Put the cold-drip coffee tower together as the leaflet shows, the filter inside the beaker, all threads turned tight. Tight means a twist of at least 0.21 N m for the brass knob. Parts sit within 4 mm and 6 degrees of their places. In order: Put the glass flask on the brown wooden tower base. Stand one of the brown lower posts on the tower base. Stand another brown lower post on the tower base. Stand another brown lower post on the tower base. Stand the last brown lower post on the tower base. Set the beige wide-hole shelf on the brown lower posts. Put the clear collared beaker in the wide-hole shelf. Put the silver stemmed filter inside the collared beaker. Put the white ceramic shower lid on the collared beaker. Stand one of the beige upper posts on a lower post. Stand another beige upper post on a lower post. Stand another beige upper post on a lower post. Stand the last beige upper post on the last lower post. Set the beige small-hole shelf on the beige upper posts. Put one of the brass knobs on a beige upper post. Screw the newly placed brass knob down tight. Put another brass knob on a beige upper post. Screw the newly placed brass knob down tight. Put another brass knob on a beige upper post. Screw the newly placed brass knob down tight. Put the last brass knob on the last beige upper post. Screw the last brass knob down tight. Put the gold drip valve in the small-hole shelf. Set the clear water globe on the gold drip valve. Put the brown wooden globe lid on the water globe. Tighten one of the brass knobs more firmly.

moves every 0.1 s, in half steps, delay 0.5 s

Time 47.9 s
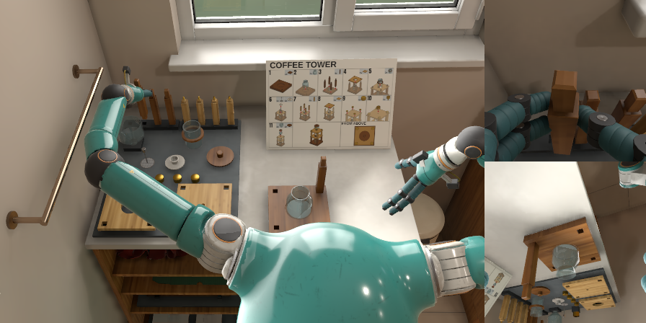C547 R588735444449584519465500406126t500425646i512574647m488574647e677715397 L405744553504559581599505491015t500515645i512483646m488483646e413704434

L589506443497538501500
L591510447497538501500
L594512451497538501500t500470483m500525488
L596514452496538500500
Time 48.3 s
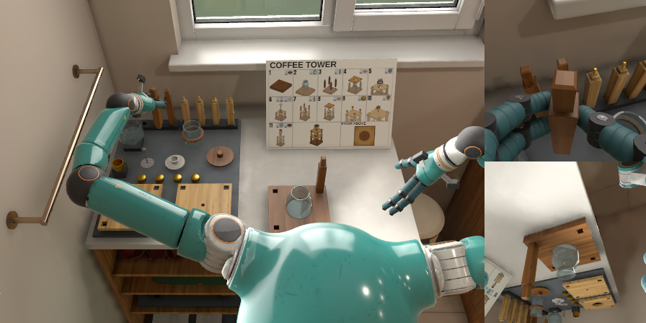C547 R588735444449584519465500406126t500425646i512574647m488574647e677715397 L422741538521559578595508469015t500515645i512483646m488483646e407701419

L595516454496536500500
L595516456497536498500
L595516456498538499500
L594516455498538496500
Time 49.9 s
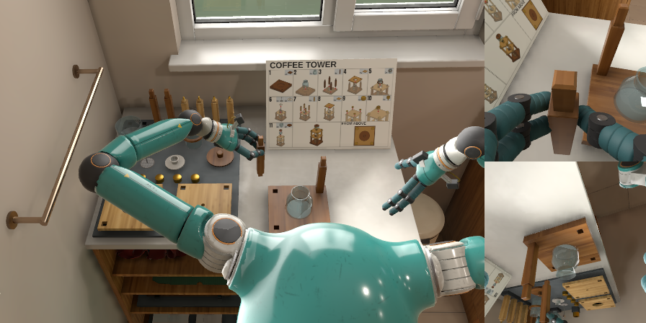C547 R588735444449584519465500406126t500425646i512574647m488574647e677715397 L504753495580559512514502401015t500515645i512483646m488483646e411701430

hold
hold
hold
L499500502
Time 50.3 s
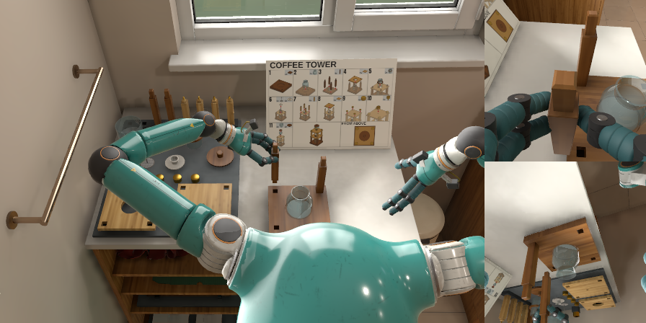C547 R588735444449584519465500406126t500425646i512574647m488574647e677715397 L512754491582558503502502400015t500515645i512483646m488483646e414703437

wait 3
L500504484499498502500
L503508467
L502508462499496502500
L502512469
L501516482
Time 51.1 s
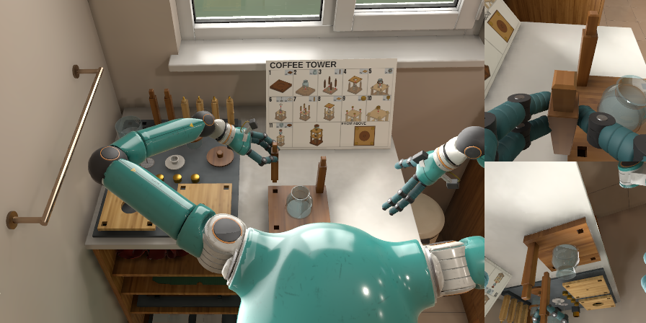C547 R588735444449584519465500406126t500425646i512574647m488574647e677715397 L512754491582557503502502400015t500515645i512483646m488483646e414703437

L500518493
Lt500471484i500527487m500526488
L500502500
hold
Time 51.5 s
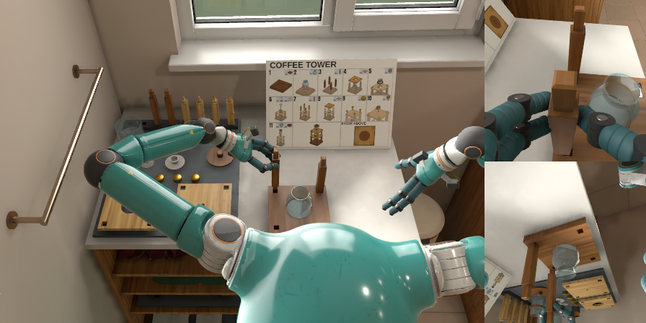C547 R588735444449584519465500406126t500425646i512574647m488574647e677715397 L512756485581558504505501400015t500515645i512483646m488483646e413703434

hold
L500508500500498500500
L500514500500496500500
L500516500500494500500
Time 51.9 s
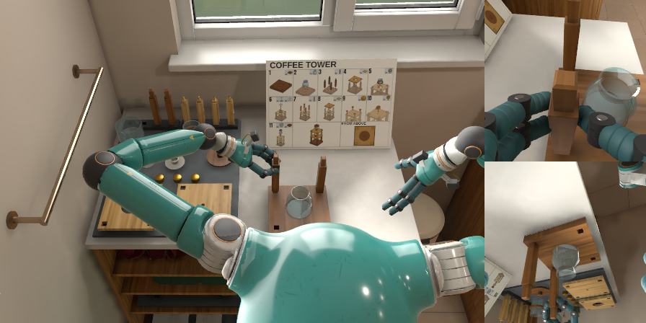C547 R588735444449584519465500406126t500425646i512574647m488574647e677715397 L512759483581558504505501400015t500515645i512483646m488483646e412703433

L500514500500494500500
L500510500
hold
L500506500
hold
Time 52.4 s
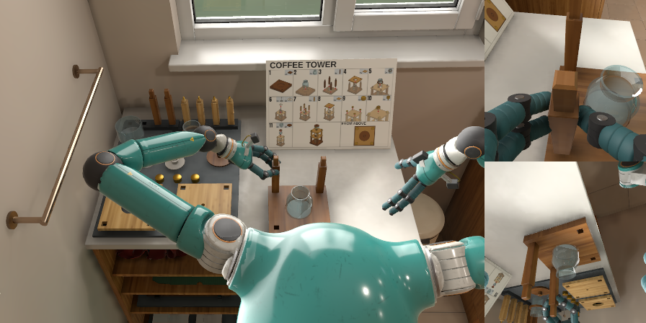C547 R588735444449584519465500406126t500425646i512574647m488574647e677715397 L512760483581558506507501400015t500515645i512483646m488483646e412704433

Lt500477489i500521491m500520491
L500504500t500492497i500507498m500507498
L500500500t500501500i500499500m500499500
Lt500502500i500498500m500498500
L498500499t500503500i500497500m500497500
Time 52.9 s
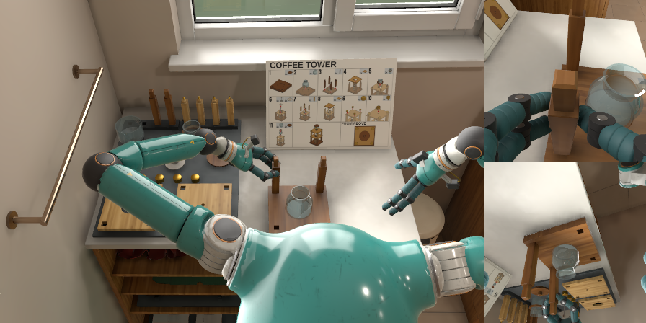C547 R588735444449584519465500406126t500425646i512574647m488574647e677715397 L513761483581558508509502400016t500516645i512483646m488483646e412704433

L487492499t500503500i500496500m500496500
L475482499t500508500i500494500m500494500
L473478498m500496500
L476482497t500505500i500497500
L484490500
L495496501
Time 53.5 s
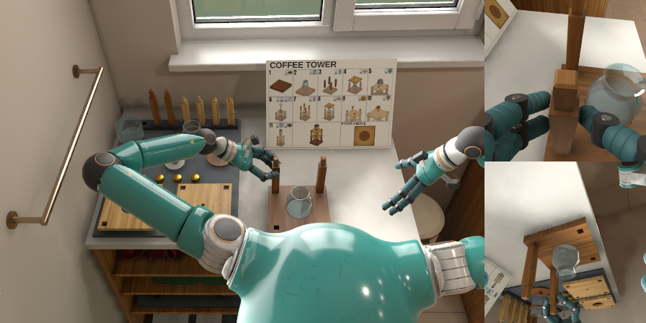C547 R588735444449584519465500406126t500425646i512574647m488574647e677715397 L512761483581559508508501400022t500519645i512480647m488480646e412704432

hold
hold
R500498500 L501498498
R500488500e500478488 L501488498502500501500e499494497
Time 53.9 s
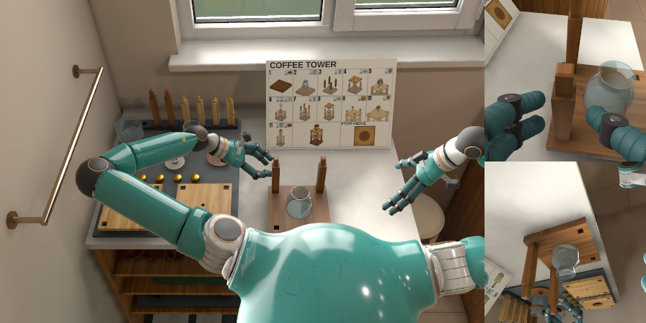C547 R588735444449584519465500406126t500425646i512574647m488574647e677715397 L507757483581558508509501400034t500526645i512475647m488475646e409703427

R499472497e500448477 L500470500503500499500e496486495
R499456497503500499500e497428473 L500454500503500499500e495476492
R499444497e496424475 L498442499e495470492
R499442497502500501500e496434484 L501440498500500500500e498472492
R501442498e496446491 L500444500502500501500e498474492
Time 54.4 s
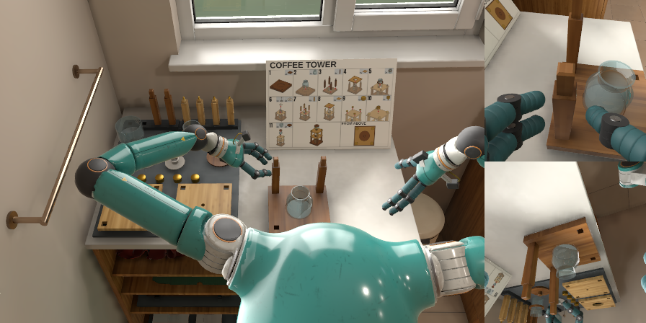C547 R588735444449584519465500406126t500425646i512574647m488574647e677715397 L506757483581558508509501400034t500526645i512475647m488475646e409703427

R500452500e497456494 L501452498e502478492
R500456500e495462497 L500454500e501486491
R500460500e494470499 L500462500e502498492
R499470502e491478499 L500476500498500499500e506512494
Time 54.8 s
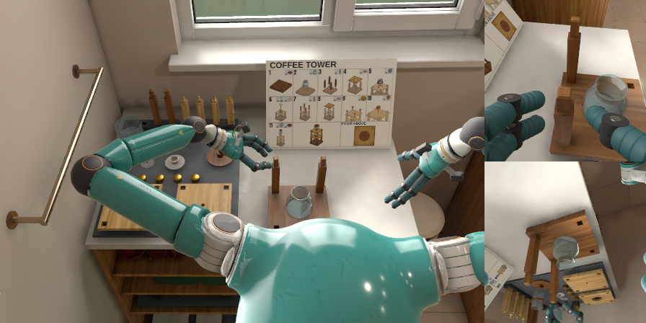C547 R588726444449584520465502406126t500425646i512574647m488574647e676701392 L506747483581558509508503400034t500526645i512475647m488475646e408698425

R500490504496500500500e490488501 L501496503496500500500e509528496
R500506507 L501510503e507532500
L501510503497500501500e503520502
L500506500e499508502
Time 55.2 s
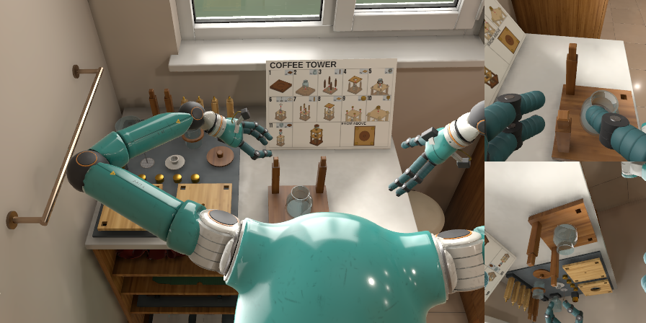C547 R588714443449583521465502406126t500425646i512574647m488574647e675691390 L506735483581558509508504400034t500526645i512475647m488475646e408693423

hold
hold
R501498498500500500500 L482500515500492500500t500499500i500501500m500501500
L464506534500482500500t500495499i500504499m500503499
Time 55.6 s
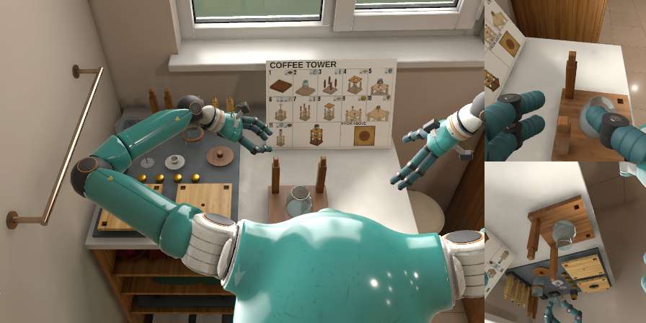C547 R588711444449584519465500406126t500425646i512574647m488574647e674688390 L506732483581558508508502400034t500526645i512475647m488475646e410697422

L444512548501474498500t500498500i500502500m500501500
L427514557503468499500t500500501i500500501
L420516562503466499500t500502501i500499501
L419516563501464498500i500499500
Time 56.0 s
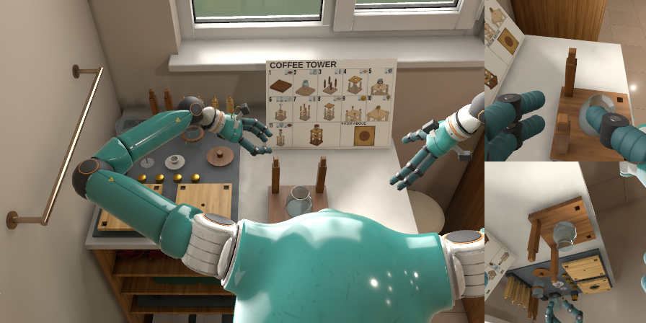C547 R588711444449584519465500406126t500425646i512574647m488574647e674688391 L506733483581559507508501400034t500526645i512475647m488475646e410699423

L420516564500464500500
L418516565500464500500
L419520563501462498500e497494494
L419520563503462499500
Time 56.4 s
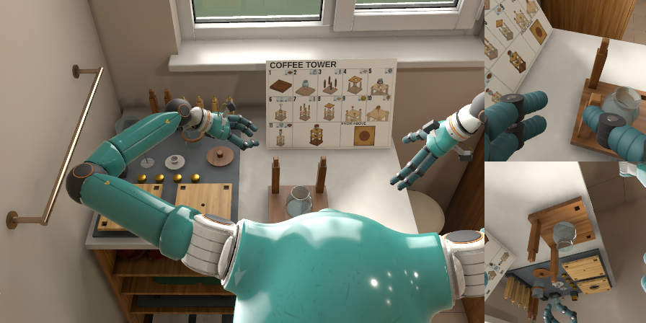C547 R588711444449584519465500406126t500425646i512574647m488574647e674688390 L495736493578558522526502403030t500524645i512477647m488476646e407698418

L420518564503462499500
L420520562500462500500
L419518559500462500500
L417516558503462499500
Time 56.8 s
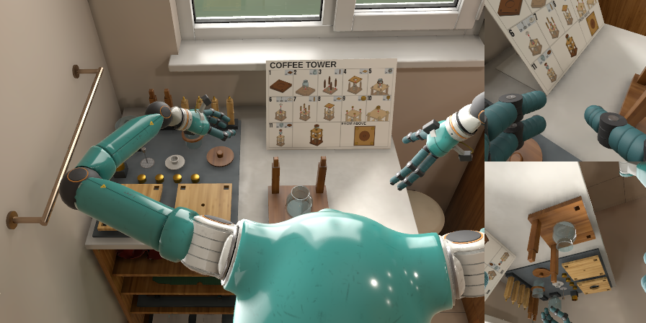C547 R589711444449584519465500406126t500425646i512574647m488574647e674688390 L476740507570558542550502414032t500525646i512476647m488476646e405697415

L414516559503462499500
L413516558501462498500
L412514555501462498500
L411514552500462500500
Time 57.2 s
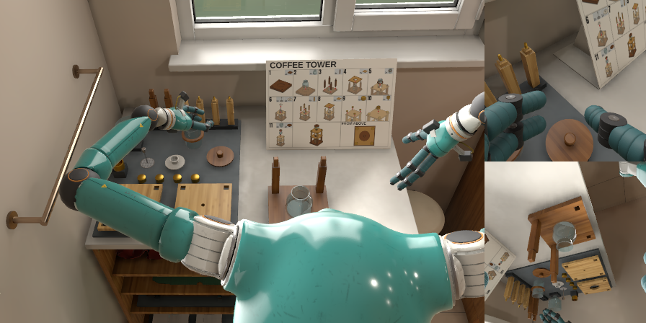C547 R588711444449584519465500406126t500425646i512574647m488574647e674688390 L458744521556557560573502431032t500525646i512476647m488476646e405698415

L413512553502462501500
L418514552503464499500e523500537
L436514546501468498500e526498539
L452514542500470500500e527500537
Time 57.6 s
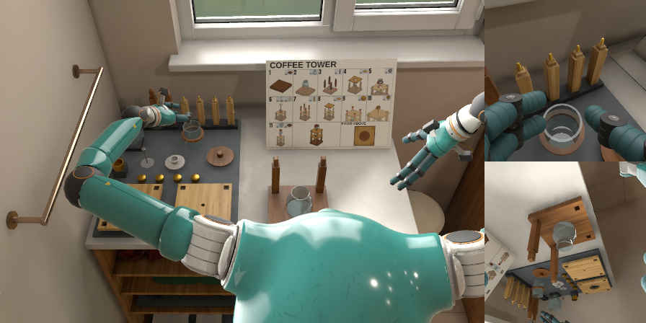C547 R588711444449584519465500406126t500425646i512574647m488574647e674688390 L439748533537556574589501454032t500525646i512476647m488476646e407699418

L471512534500476500500e526498534
L485516526500482500500
hold
L498502503500496500500
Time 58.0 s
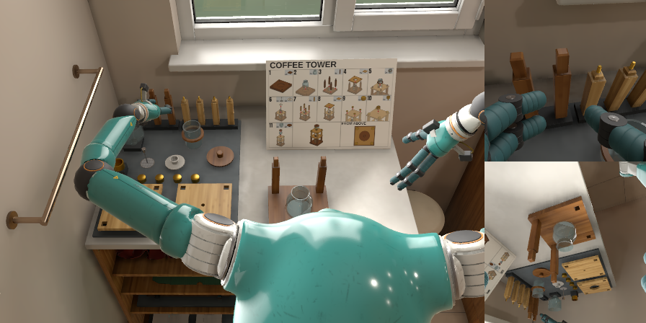C547 R588711444449584519465500406126t500425646i512574647m488574647e674688390 L419751545516555582598501480032t500525646i512476647m488476646e411701424

L497500501
hold
L501502503
L501508514
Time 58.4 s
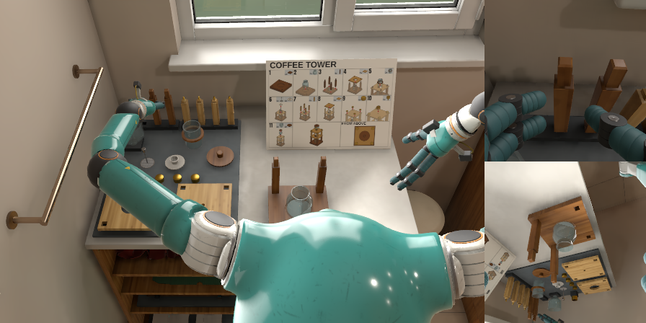C547 R588711444449584519465500406126t500425646i512574647m488574647e674688390 L411754552502555584600500498032t500525646i512476647m488476646e416701431

L501514526
L501522533
L500522535
L501520533
